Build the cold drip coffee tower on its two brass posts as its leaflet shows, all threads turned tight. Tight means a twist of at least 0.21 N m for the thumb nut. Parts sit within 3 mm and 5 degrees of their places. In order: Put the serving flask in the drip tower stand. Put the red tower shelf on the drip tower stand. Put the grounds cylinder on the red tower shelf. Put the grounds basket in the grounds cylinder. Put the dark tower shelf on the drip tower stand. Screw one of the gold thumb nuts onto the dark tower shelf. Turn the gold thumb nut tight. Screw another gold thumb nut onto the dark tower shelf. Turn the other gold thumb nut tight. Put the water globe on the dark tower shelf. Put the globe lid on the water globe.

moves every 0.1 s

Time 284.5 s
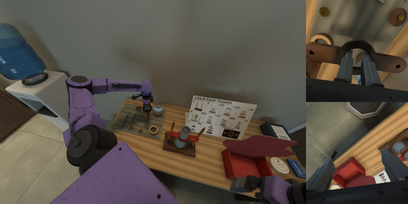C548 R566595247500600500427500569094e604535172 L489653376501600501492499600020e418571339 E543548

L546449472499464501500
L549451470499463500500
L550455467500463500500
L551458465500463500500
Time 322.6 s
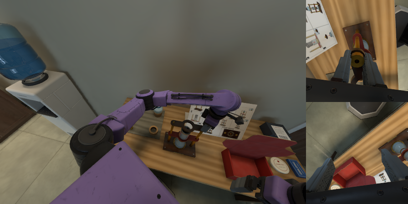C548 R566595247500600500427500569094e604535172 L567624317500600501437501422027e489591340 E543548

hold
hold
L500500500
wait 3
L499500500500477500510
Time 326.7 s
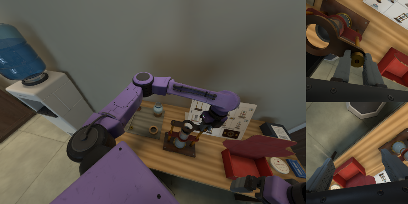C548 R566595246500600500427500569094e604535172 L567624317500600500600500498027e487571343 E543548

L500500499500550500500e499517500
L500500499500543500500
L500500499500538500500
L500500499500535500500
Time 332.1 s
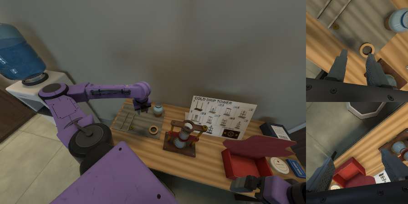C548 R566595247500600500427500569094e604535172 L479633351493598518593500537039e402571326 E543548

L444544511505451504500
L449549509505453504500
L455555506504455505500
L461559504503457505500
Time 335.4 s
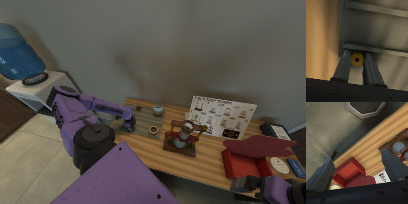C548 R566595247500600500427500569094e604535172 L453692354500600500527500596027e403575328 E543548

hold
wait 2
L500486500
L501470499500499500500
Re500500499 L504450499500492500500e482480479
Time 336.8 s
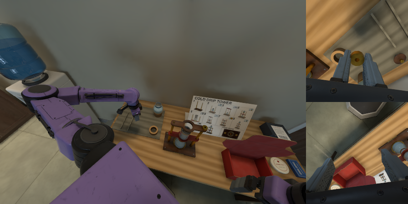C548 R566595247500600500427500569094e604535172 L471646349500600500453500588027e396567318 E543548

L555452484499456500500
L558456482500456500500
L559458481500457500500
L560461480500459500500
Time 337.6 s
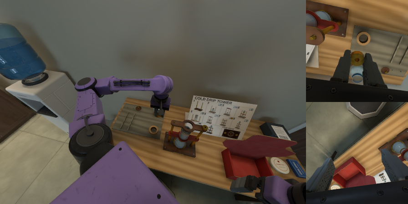C548 R566595246500600500427500569094e604534172 L510619336500600500402500520027e424575343 E543548

Re500500500 L558469476500486500500e568496524
L549473478
L538479481
L523493487500499499500
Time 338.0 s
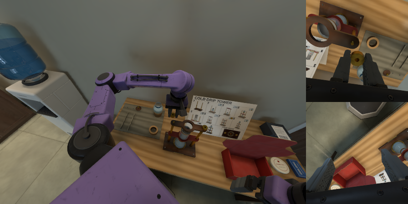C548 R566595247500600500427500569094e604535172 L525611330499600500401499512027e444574350 E543548

L511503493
L503507497
hold
L500502500
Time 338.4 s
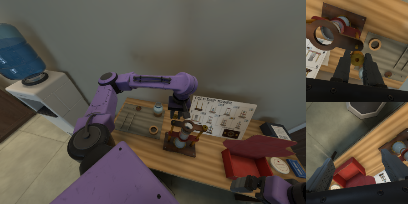C548 R566595246500600500427500569094e604535172 L527612328500600500401500511027e448574350 E543548

hold
hold
L500508498
L500516496e499511500
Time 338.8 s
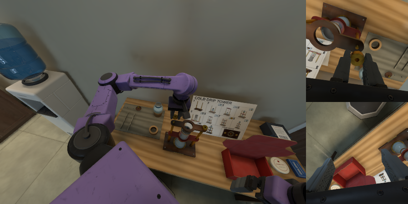C548 R566595247500600500427500569094e604535172 L527614328500600500401500511027e448574350 E543548

L500521496e501515499
L501520497e501514499
L501514499
L500511500
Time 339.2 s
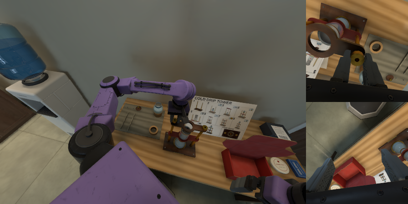C548 R566595247500600500427500569094e604535172 L528620327500600500401500511027e448579350 E543548

L500508500
L499506500
L500504500
L500502500
hold
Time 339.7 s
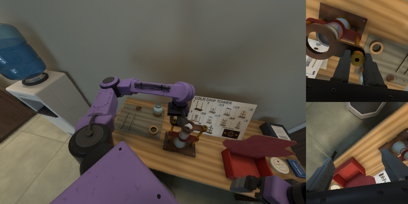C548 R566595247500600500427500569094e604535172 L528622327500600500401500511027e448580350 E543548

hold
L500502500500525500500
L501502500500549500500e502512499
L501502500500570500500
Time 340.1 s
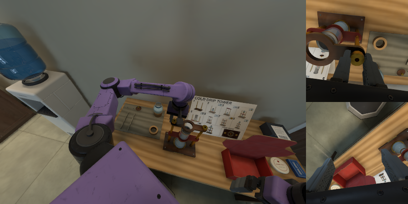C548 R566595247500600500427500569094e604535172 L528622327500600500409500541027e448580350 E543548

L501502500500576500500e505522497
L501502500500578500500
L501502500500579500500e505523496
L501502500499579500500
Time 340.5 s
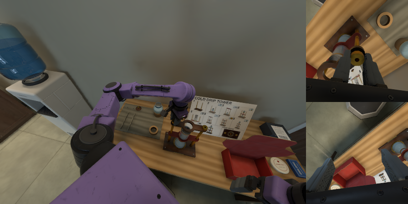C548 R566595247500600500427500569094e604535172 L528622327500600500462500593027e449586349 E543548

L501501500499579500500
L501501500500579500500e502507499
L501501499500579499500e500501500
L501501499500579499500
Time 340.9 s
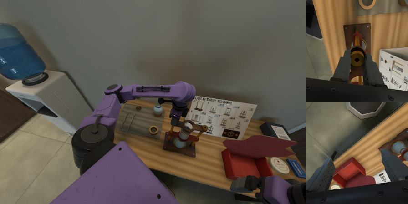C548 R566595247500600500427500569094e604535172 L528622327500600500548500588027e450589348 E543548

L500501499500579500500e499501500
L500501499500579500500e499500500
L500501499500579500500e500498500
L500501500500578500500e499500500
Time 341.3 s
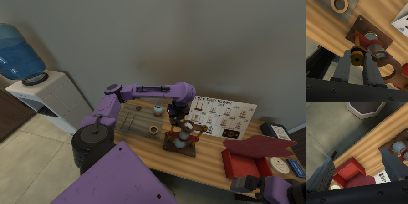C548 R566595247500600500427500569094e604535172 L528622327500600500600500507027e450589348 E543548

L500501500500578500500
L500501500499578500500e498502500
L500501500499579500500e499499500
L500501500500579500500
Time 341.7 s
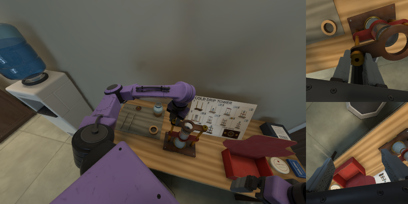C548 R566595247500600500427500569094e604535172 L528622327500600500569500427027e450590348 E543548

L500501500500579500500e500503499
L500501500500578500500e498501500
L500501500500578500500e499499500
L500501500499578500500
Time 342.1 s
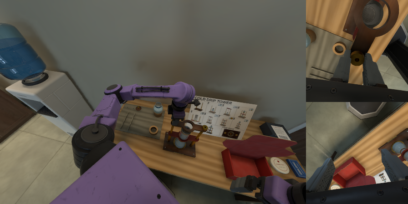C548 R566595247500600500427500569094e604535172 L527622327500600501487501401027e450590348 E543548

L500501500499578500500
L500501500499578500500
L500501500500574500500e505521494
L500501500500554500500
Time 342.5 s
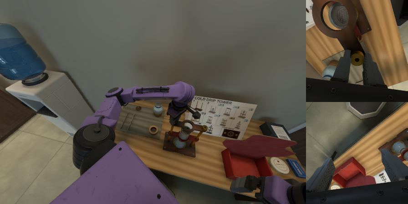C548 R566595247500600500427500569094e604535172 L527622327500600501416500445027e450594347 E543548

L500501500500530500500
hold
hold
hold
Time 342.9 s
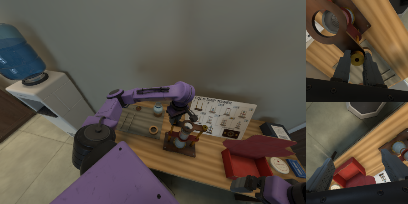C548 R566595247500600500427500569094e604535172 L527622327500600501408500460027e451596346 E543548

hold
L500501500500476500510
L500501500500451500508
L500500500500430500500e495480506
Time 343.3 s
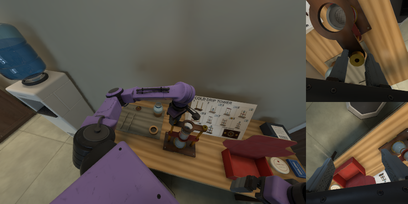C548 R566595247500600500427500569094e604535172 L527622327500600501424500434035e450594347 E543548

L500499499500423500500
L500499499500422500500
L500500499500422500500e495480504
L500500500500422500500
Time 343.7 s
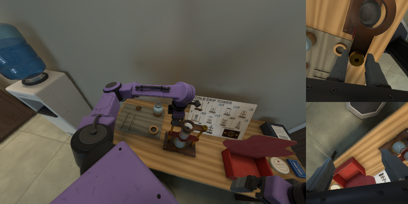C548 R566595247500600500427500569094e604535172 L527622327500600500503500400035e449587349 E543548

L500500500500422500500e498484502
L500500500500422500500
L501500500500422500500
L501500500501422500500e498483502
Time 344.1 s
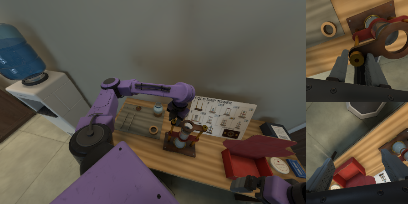C548 R566595247500600500427500569094e604535172 L528622327500600500579500439035e448581349 E543548

L501500500501422500500
L500500500500422500500e497485501
L500499500500422500500
L500499500500422500500e499486500
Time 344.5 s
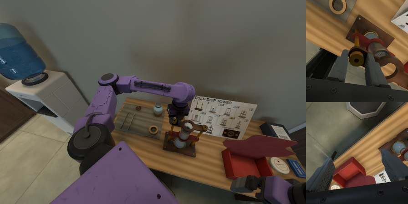C548 R566595247500600500427500569094e604535172 L528622327500600500597500523035e447575350 E543548

L500499500500422500500
L500500500500422500500e498489500
L500501500500422500500
L500500500500422500500
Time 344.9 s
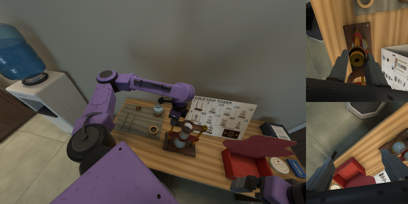C548 R566595247500600500427500569094e604535172 L528623327500600500544500590035e447571350 E543548

L500500500500422500500e500485499
L500500500500422500500
L500500500499422500500e498488499
L500500500499422500500
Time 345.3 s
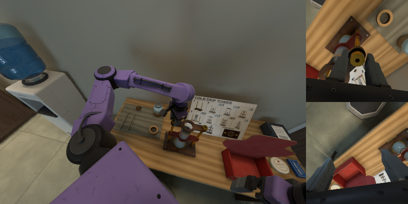C548 R566595247500600500427500569094e604535172 L528622327500600500458500591035e447565350 E543548

L500500500499422500500e501488498
L500500500500422500500
L500499500500426500500e500488498
L500499500500447500500
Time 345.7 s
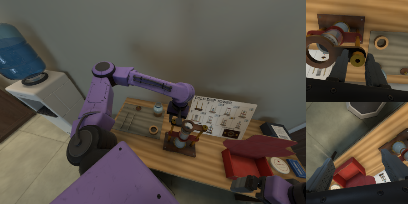C548 R566595247500600500427500569094e604535172 L528622327501600500404501527035e447561349 E543548

L499499500500471500500
L499500500
hold
hold
hold
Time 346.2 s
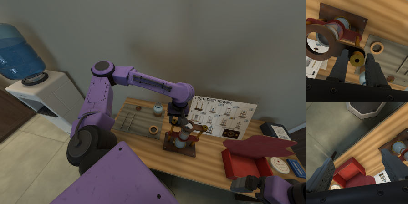C548 R566595247500600500427500569094e604535172 L528622327501600500401501511035e446560349 E543548

L500500500500525500487
L500500500500549500500e500511502
L500500500500569500500
L501500500500576500500
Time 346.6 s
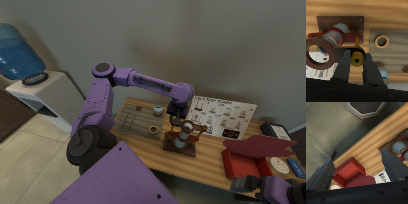C548 R566595247500600500427500569094e604535172 L528623327500600500414500550027e446562349 E543548

L500500500500578500500e500516502
L500500500500578500500
L500500500500578500500
L500500500500578500500e501515501
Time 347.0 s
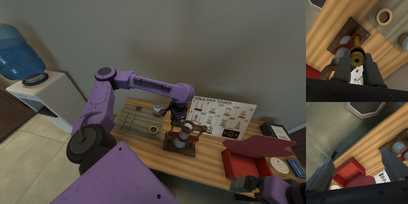C548 R566596247500600500427500569094e604535172 L527623327500600500473500596027e446567350 E543548

L500500500500578500500
L500500500500578500500e501517501
L500500500500578500500
L500500500500578500500e501516500
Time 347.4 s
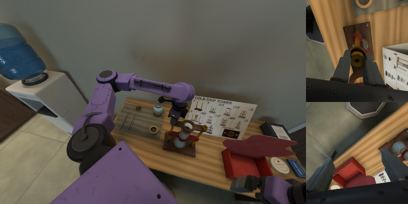C548 R566595247500600500427500569094e604535172 L527622327500600500566500575027e447571350 E543548

L500500500500578500500
L500500500499578500500e501516500
L500500500499578500500
L500500500499578500500e502517499
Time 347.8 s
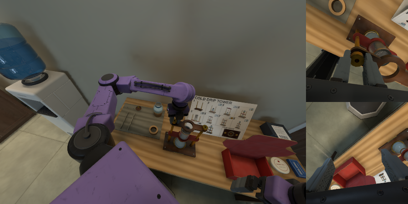C548 R566594246500600500427500569094e604535172 L527622327499600500600501496027e447576350 E543548

L500500500500578499500
L500500500500578499500e501518498
L500500500500578499500
L500501500500578500500e503521497
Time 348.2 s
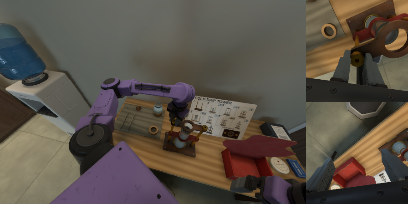C548 R566595247500600500427500569094e604535172 L527622327500600500560501420027e448582349 E543548

L500501500500578500500
L500501500500578500500e504522496
L500501500499578500500
L500501500499578500500e504523495
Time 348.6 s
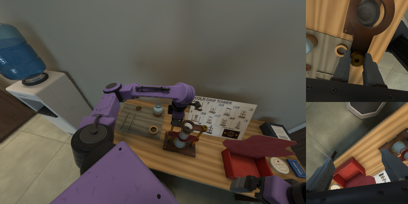C548 R566595247500600500427500569094e604535172 L527623327500600501487501401027e449588348 E543548

L500501500499578500500
L501501500499574499500e505525493
L501501500499554499500
L501500500500530500500
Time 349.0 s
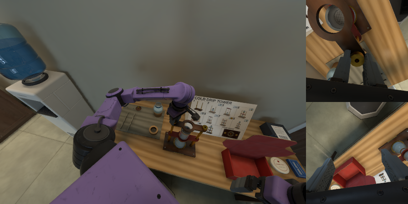C548 R566595247500600500427500569094e604535172 L528623327500600500413500451027e451595347 E543548

L500500500500511500500
hold
hold
hold
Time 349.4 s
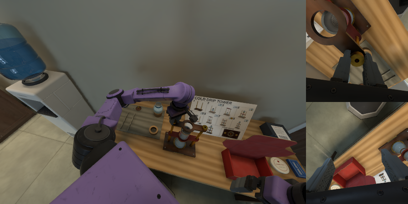C548 R566595247500600500427500569094e604535172 L527623327500600500408500460027e451596346 E543548

L500500500500475500510
L500501500500451500508e497486504
L500500500500430500500
L500500500500424500500e495480505
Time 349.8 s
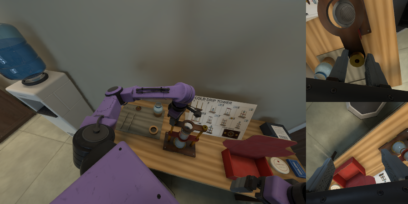C548 R566595247500600500427500569094e604535172 L528623327500600500441500420035e450592347 E543548

L500499500500422500500
L500500500500422500500e496480504
L500500500500422500500
L500500500500422500500e496482503
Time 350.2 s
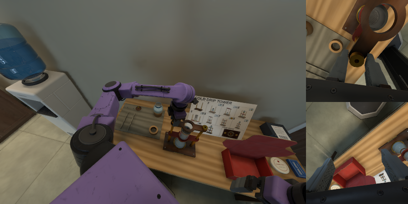C548 R566595247500600500427500569094e604535172 L528623327500600500525500403035e448585349 E543548

L500500500500422500500
L500500500500422500500e497484502
L500500500500422500500
L500500500500422501500e500487501
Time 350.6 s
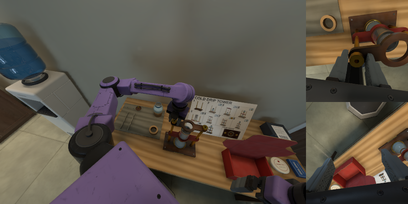C548 R566595247500600500427500569094e604535172 L528623327500600500586500448035e447579350 E543548

L500499500500422501500
L500500500500422501500
L500500500500422500500e499486500
L500500500500422500500
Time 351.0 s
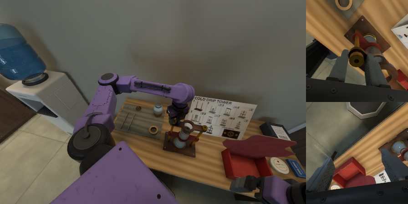C548 R566595247500600500427500569094e604535172 L528623327500600500590500544035e447575350 E543548

L500500500500423500500
L500500500500422500500e498487500
L500500500500422500500
L500500499500422501500
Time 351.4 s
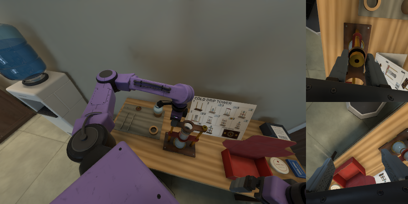C548 R566596247500600500427500569094e604535172 L528624327500600500523500597035e447571350 E543548

L500499500500422501500e501485499
L500499500500422500500
L500500500500422500500e498490499
L500500500500422500500
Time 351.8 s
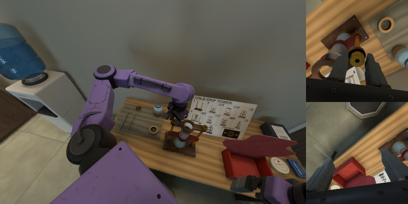C548 R566595247500600500427500569094e604535172 L528623327500600500439500579035e446565349 E543548

L500500500500422500500
L500500500500426500500e501486498
L500500500500447500500
L500500500500471500500
